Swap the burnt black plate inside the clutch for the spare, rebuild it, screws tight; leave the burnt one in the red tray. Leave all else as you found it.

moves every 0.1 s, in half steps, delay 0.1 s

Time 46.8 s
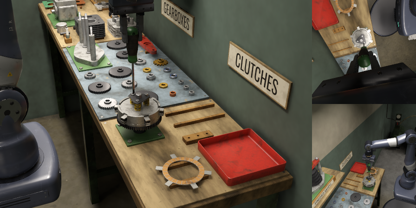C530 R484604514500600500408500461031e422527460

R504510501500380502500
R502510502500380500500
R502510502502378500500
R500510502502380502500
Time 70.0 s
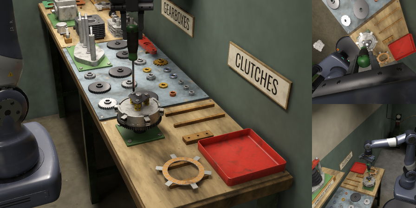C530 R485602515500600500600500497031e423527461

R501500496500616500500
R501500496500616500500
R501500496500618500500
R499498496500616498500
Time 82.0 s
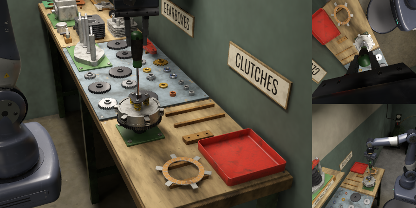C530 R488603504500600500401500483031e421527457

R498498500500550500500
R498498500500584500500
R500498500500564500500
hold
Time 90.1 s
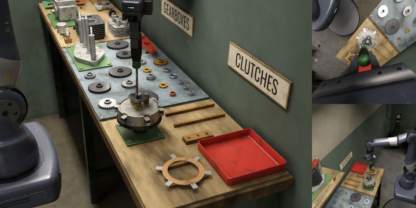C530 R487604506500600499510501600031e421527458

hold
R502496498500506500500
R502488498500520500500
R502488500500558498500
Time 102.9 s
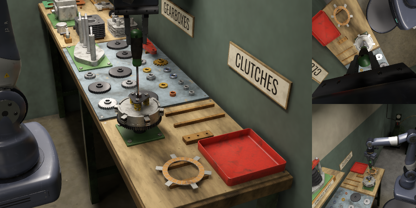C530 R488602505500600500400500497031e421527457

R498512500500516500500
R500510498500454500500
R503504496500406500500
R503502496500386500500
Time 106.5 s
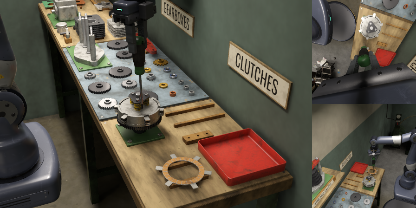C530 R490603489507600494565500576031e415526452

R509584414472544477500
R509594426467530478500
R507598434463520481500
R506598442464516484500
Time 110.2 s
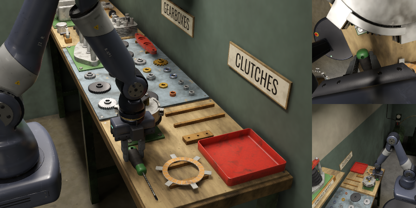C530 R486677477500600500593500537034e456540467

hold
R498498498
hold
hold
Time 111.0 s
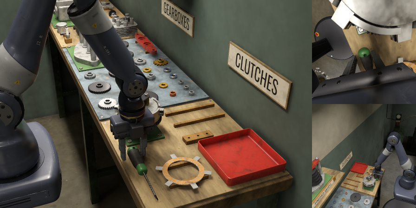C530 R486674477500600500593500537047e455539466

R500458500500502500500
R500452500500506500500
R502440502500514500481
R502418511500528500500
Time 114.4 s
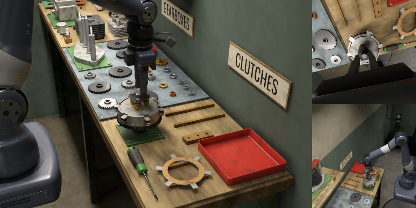C530 R491641511500600500538500408028e437532470

R498524500
hold
hold
R500500498500500500485
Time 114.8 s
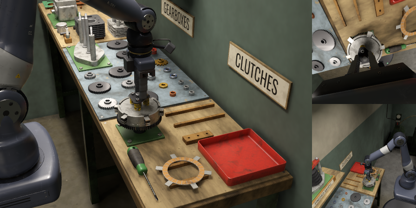C530 R490646511500600501538500407028e439533472

hold
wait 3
R498498498500500500494
hold
hold
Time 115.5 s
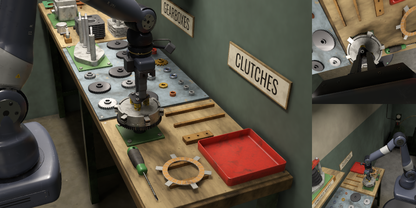C530 R490646511500600500538500407017e439533472

hold
R500476500
R502456498500496500500
R513454494500480500500
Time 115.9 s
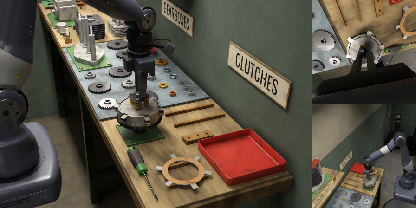C530 R490645511500600500538500407017e438533471

R530460489500460500504
R552484481500450500500
R544496483500468500500
R517500493500490500500
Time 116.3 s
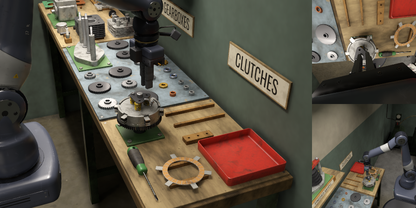C530 R497637509500600500560500420012e438532469

hold
hold
R500498498500500500500
hold
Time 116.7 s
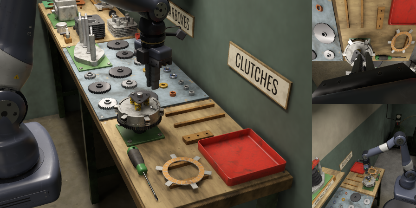C530 R499637509500600500563500423012e440533470

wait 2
R498500500
hold
R498500498500488500500
R498500498500472500500
R499498496500468500500
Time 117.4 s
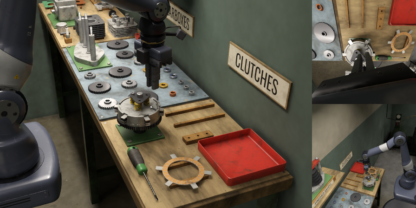C530 R499637509500600500566500425012e440533470

R497498491500474500540
R495498485502480500500
R493498481502484500500
R492500478500484500500
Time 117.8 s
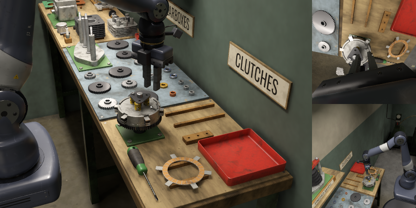C530 R498637507500600500580500440027e439532469

R492500478500484500500
R491498480500484500500
R491498480500484500500
R487500469500474500500
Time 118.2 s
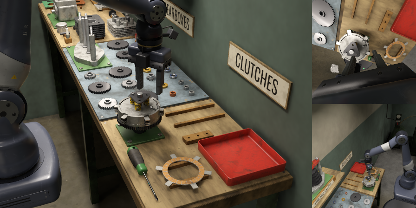C530 R497637503500600501587500450052e437531466

R482502454500462500500
R473514434500442500500
R466532415500424502500
R468558417500422502500
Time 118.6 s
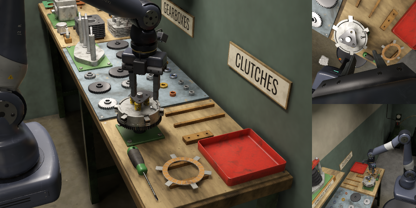C530 R494638495501600501596500471052e433529462

R473582432500432500500
R482590454500450500500
R490584476500468500500
R493566491500482500500
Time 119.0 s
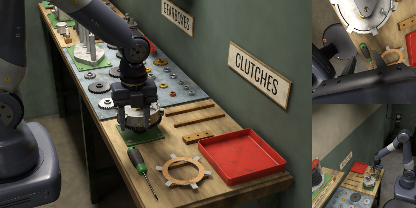C530 R487652479500600500597500524052e438531460

R496546497500492500500
R500524498
hold
hold
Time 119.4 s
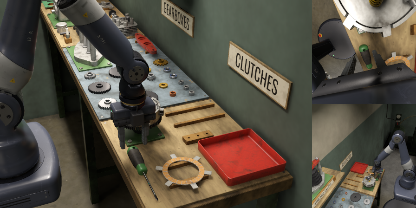C530 R487666477500600500594500535052e447534463

R498498500500498500500
hold
hold
hold
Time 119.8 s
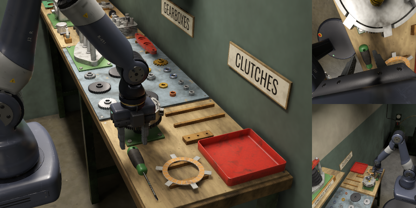C530 R486666477500600500593500536052e447534463

R500522498
R502544498
R502552498
R500546498
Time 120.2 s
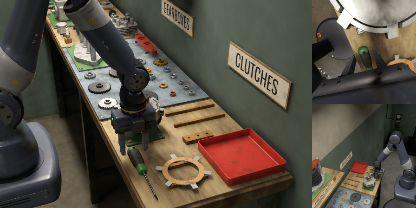C530 R487672477499600500593500536052e451537464

R500526498
R500508500
hold
hold
R498498498500500500494
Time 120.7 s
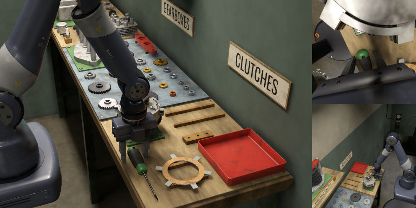C530 R487677477500600500593500536052e457540467

hold
R500500498500500500494
R500500500
R500498500500500500494
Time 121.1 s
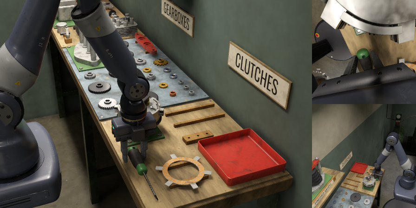C530 R487677477500600500593500536043e457540466

hold
R500500500500500498494
hold
R498500500500500500494
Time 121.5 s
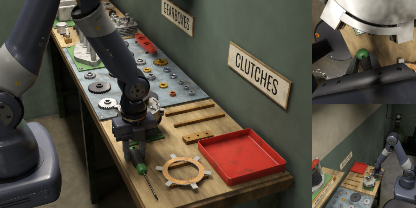C530 R487677477500600500593500536033e457540466

hold
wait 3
R500470498
R500438500
R500408500
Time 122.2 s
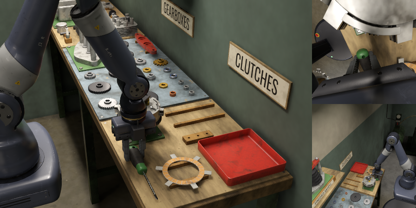C530 R487676477500600500593500536033e455539466

R502388502
R510378512504500503500
R522388528508500503500
R541412556513498506500
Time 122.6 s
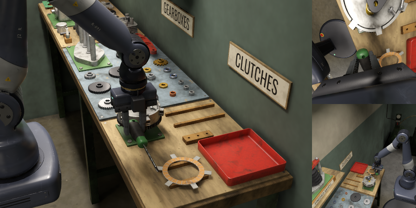C530 R488652478500600502593500536033e436530459

R557440581519498507500
R569470595523500510500
R570490601527500511500
R566502611529500509500
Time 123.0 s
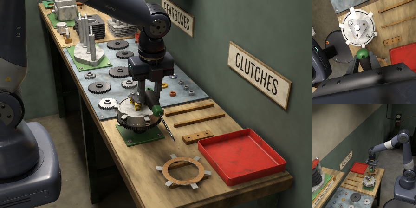C530 R499637494494599514593501537033e438531461

R558510613529500509500
R547518618531500511500
R538526618532502512500
R531534615531502511500
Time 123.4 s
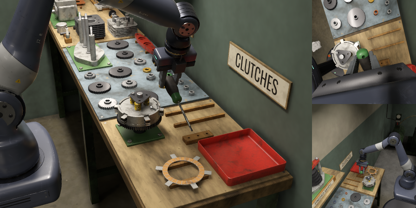C530 R511639519485593534593501538033e455540470

R523540601527500509500
R515550567519500505500
R508554534512502502500
R506534503
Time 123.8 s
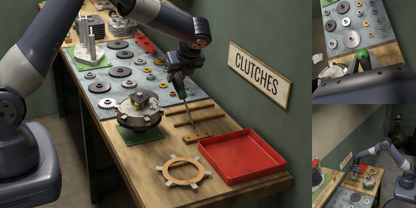C530 R516646539479584550592500538033e467551479

R505510483
R512484468490500496500
R515468460481500493500
R518464456475500490500
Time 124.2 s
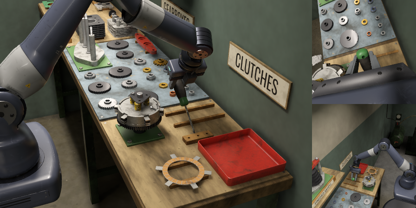C530 R518650538480583551593500537033e469553478

R518468454475500490500
R516472456477498490500
R518474454477498490504
R516478452477500492500
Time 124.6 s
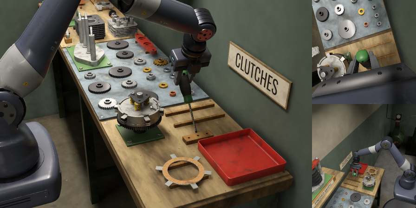C530 R522643530486592536593499537032e464548476

R514482454479502494500
R514486454479502492500
R516488456479500492500
R516490456481500493500
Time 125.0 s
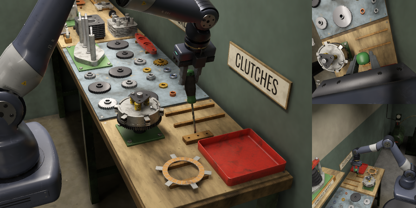C530 R526639520492597522593499537032e462546475

R513492460481500493500
R513494462483500493500
R512496466485500495500
R512498466485500495500
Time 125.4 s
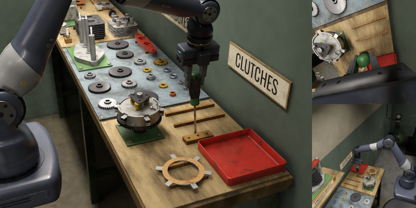C530 R529637513497599510593499537032e461545474

R509498471485500493500
R502496486
R498492502
R497492506
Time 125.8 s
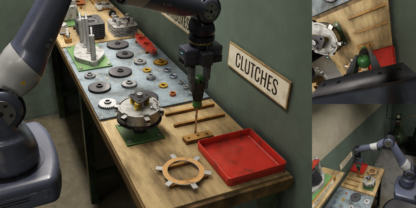C530 R531636506500600501593500537032e461545474

hold
hold
hold
R498468498500526500490
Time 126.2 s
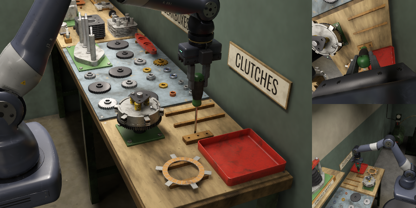C530 R531636507500600500593500537032e461545474

R498432498500556500500
R498400498500582500500
R498384500500600500500
R492384501498608500500
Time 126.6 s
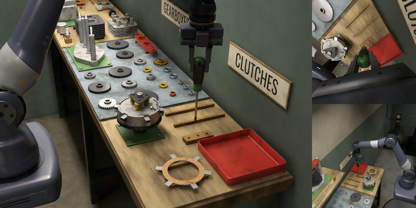C530 R531620507500600500600500491031e458542473

R484396501498610500500
R471422503500612498500
R457448505500612498500
R442474506500612500500
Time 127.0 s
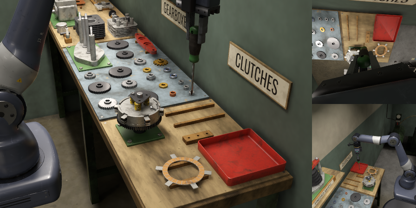C530 R526600508500600500559500420031e452538471

R434490509500612500500
R430498508498612498500
R428498508498612498500
R430498508500610500500
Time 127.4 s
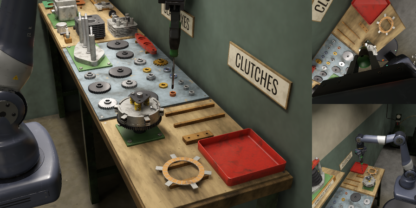C530 R512598510500600499479499402031e441533468

R432498508500612500500
R430498508500612500500
R432498506500610498500
R434498507500606498500
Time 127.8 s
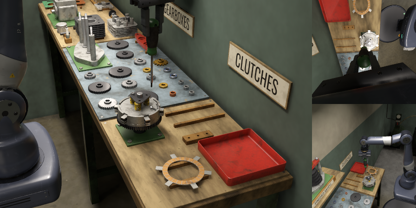C530 R497598512500600500414500450031e430529464

R440500506500598500500
R455510504500574500500
R471518503500546500500
R486514500500522500500
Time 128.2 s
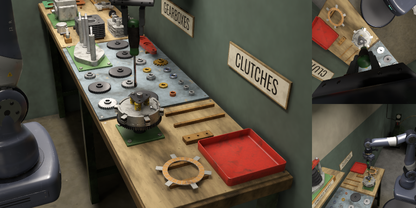C530 R485600514500600500401500511031e422527460

R496504499500508500500
hold
hold
hold
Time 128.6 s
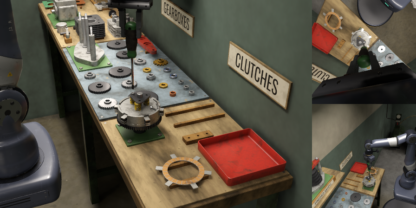C530 R484601514500600500401500517031e422527460

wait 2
R501508496
R499518494
R499522496
R500518498502492500500
R503510496500450500500
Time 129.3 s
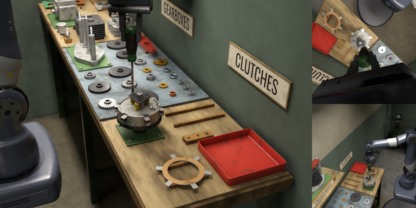C530 R484604513500600500401500517031e422527460

R502510498500406500500
R504510499500386500500
R504508499500380500500
R504508499500380500500
